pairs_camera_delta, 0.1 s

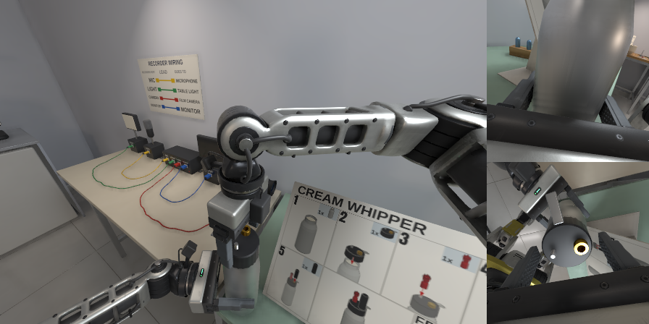R -3 146 310, 0 88 47, 52 -40 76, 87. L 13 274 377, 100 1 -3, -3 47 -88, 78. Base. Camera 498, 0 -88 -47

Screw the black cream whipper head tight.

R: position x=+0 y=+8 z=+5 rotation rx=+0.0 ry=-6.1 rz=-3.3 | L: position x=+0 y=+0 z=+0 rotation rx=-0.2 ry=+0.0 rz=+0.1 grip=-10 | base forward=+0 left=+0 turn_left=+0.0
